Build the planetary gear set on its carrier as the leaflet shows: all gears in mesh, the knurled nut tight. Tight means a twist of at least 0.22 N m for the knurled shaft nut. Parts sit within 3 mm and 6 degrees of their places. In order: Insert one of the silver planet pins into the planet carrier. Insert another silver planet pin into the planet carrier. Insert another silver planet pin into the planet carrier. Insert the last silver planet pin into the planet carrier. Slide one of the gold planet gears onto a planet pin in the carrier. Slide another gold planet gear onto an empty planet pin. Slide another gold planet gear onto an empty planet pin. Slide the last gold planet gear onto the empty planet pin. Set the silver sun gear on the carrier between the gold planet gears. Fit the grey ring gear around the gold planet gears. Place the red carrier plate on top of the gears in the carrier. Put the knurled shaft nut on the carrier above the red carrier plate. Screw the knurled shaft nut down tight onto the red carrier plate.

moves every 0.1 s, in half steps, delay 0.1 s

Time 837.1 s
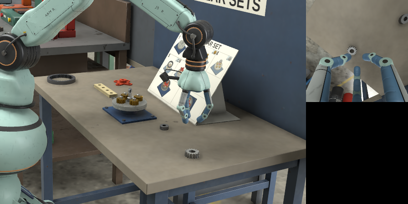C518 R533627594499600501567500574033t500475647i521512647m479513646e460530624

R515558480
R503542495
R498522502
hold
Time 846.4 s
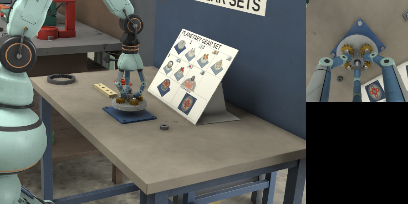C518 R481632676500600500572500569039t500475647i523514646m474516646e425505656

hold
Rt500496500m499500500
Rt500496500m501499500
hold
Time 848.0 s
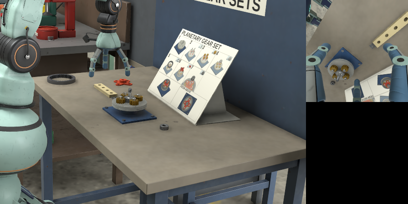C518 R455620708501600499571500570140t500421647i567539647m432539647e412501658

R428500588t500501500
R430502587502498502500
R430502587502496502500
R428502588
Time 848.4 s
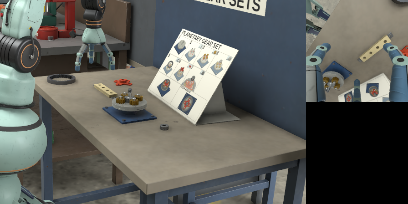C518 R439620727501600499570499571140t500422647i567539647m432539647e412503666

R427502590
R429502590500498502500
R428502588
R428502588502498502500
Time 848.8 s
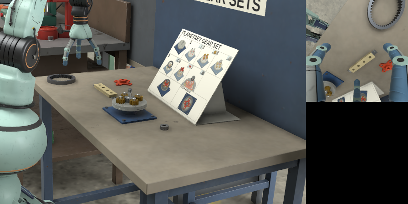C518 R424620746501600499569500573140t500422647i567539647m432539647e410508679

R428504588502498502500
R428514586
R433528581502498502500
R445550567
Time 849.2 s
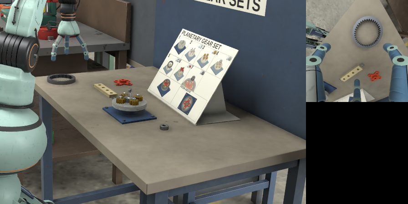C518 R408622764501600499568500573140t500422647i567539647m432539647e406515693

R461566550
R480564527
R495548509
R502524500
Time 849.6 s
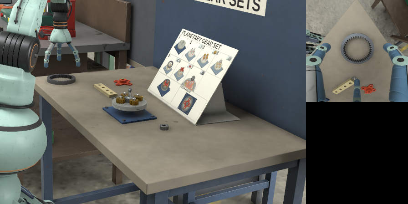C518 R401634773501600499568500574140t500422647i567539647m432539647e404522703

R502508498
R500502498
hold
R500504500
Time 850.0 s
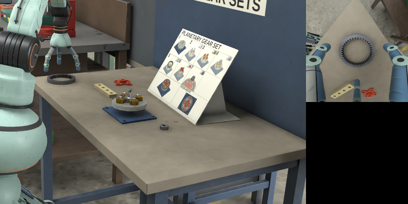C518 R401636773500600500568500574140t500422647i567539647m432539647e404522703

R500516500
R502530502
R502542502
R500548500
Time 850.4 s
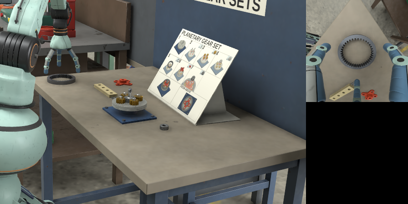C518 R401641773500600500568500574140t500422647i567539647m432539647e404525706

R500542500
R500530500
R500516500
hold
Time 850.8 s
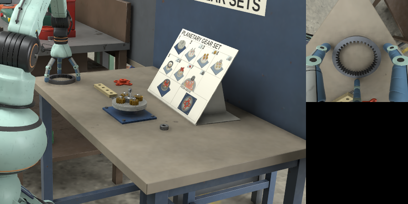C518 R401649773500600500568500574140t500422647i567539647m432539647e405528709

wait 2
Rt500505500i496498500m504497500
hold
Rt500504500i496498500m504498500
Rt500503500i496498500m504498500
Ri496498500m504498500
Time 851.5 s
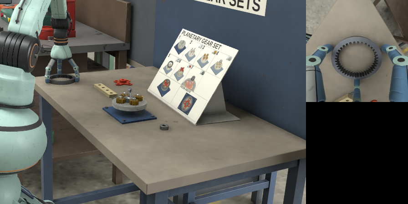C518 R401649773500600500568500574129t500427647i563536647m437536647e405528709

Rt500502500i497498500m504498500
Rt500502500i497498500m504498500
Rt500503500i497498500m504498500
Rt500504500i501500500m499500500
Rt500502501i496497501m505497501
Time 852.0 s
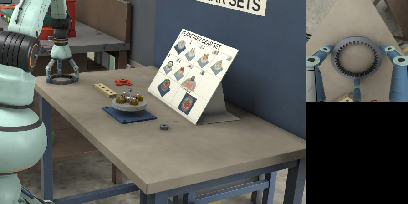C518 R401649773500600500568500574120t500431647i558534647m442534647e405528709

Rt500509502i487492502m514492502
Rt500515502i478487501m523487501
R500490500t500517501i477487501m523487501
R500474500
R500446498
R501420496
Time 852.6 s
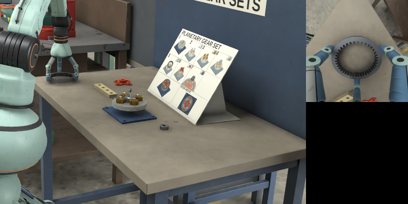C518 R401643773500600500568500574118t500432647i558533647m442533647e405525706

R508402489
R521398477
R536412458
R550434440
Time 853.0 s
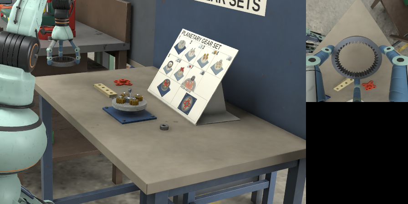C518 R405624768500600501568499574118t500432647i558533647m442533647e406515694

R560456428498502500500
R565478423
R567490419
R568496417
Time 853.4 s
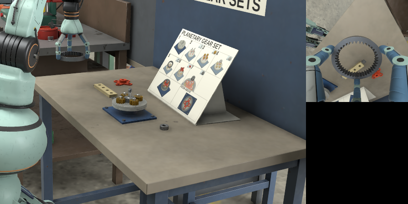C518 R419618751500600500568500573118t500432647i558533647m442533647e410508679

R568498417498502500500i477488500
R568498417
R569498419500502498500
R568498417500502498500
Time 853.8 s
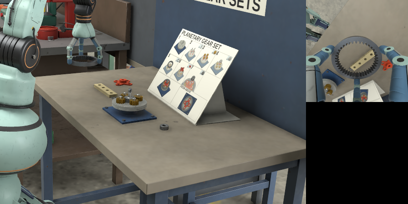C518 R432618736499600500569500573118t500432647i558533647m442533647e412504670

R568496417
R569496419
R571498419498502498500
R569498419
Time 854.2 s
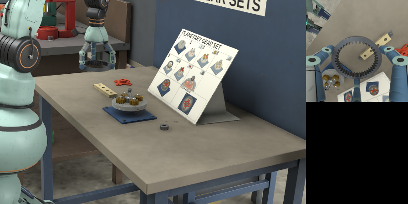C518 R449618716500600501570500572118t500432647i557533647m442533647e412501658

R568498417498502498500
R570498417
R568498417498502500500
R570498417
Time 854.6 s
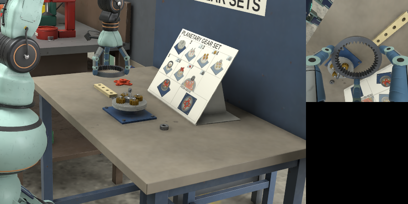C518 R464618698499600501570500571118t500432647i557533647m442533647e412501654

R569500419498502498500
R568506417
R560520428498502498500
R547542446i477489500m523488500
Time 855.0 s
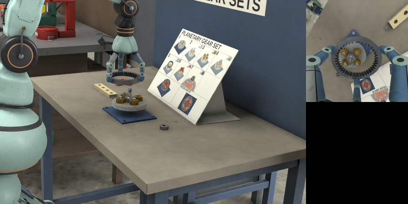C518 R478620681499600501571500570118t500432647i557533647m442533647e417502654

R530552469
R512546488
R502530498
hold
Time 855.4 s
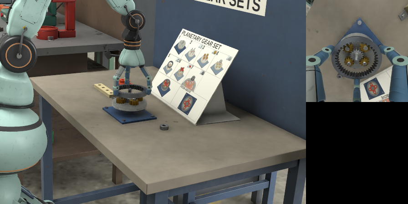C518 R482629677500600500571500570118t500432647i557534647m442533647e424505656

R500500500
hold
hold
R498502500m524489501
R498506500
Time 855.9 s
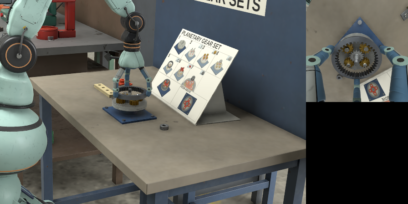C518 R481631677500600500571500570118t500432647i557534647m442533647e425505656

R498508500
R500508500
R500506500
R500506500
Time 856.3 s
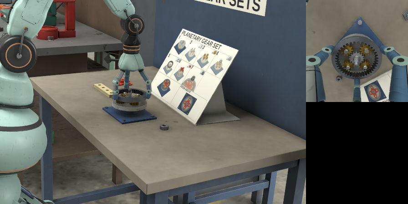C518 R481633677500600500571500570118t500433647i557534647m442534647e427506657

hold
hold
R498502498
R495502497
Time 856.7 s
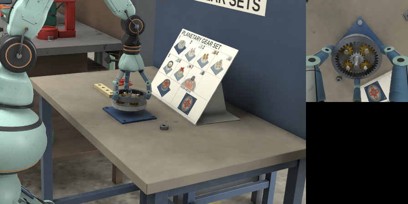C518 R481633677499600499571501570118t500433647i557534647m442534647e427506657

R497502496
R502502498
R504498499
R504496501
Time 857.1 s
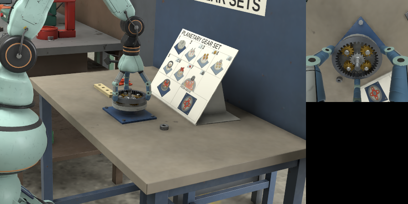C518 R481634676500600500571500570118t500433647i557534647m442534647e427506657

R503496504
R501496504
R499498504
R496498503
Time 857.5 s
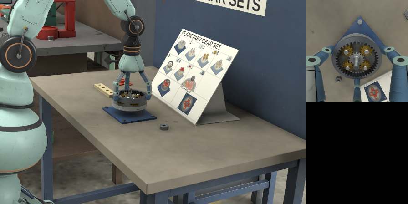C518 R482634677500600500571500570118t500433647i557534647m442534647e427506657

R496496501
R496496499
R497498496
R499498496
